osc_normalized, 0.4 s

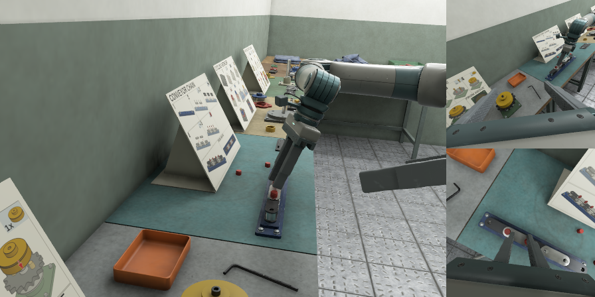R 543 -34 81, 32 9 -94, 32 -95 2, 35. L 381 434 305, 77 -46 -44, -56 -82 -13, 128. Base. Camera 512 939 488, 17 -93 -32, -98 -19 6

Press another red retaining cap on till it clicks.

[0.006, 0.000, 0.082, 0.000, 0.000, 0.000, 0.47, 0.006, 0.000, -0.002, 0.000, 0.000, 0.000, -1.00, 0.000, 0.000, 0.000]
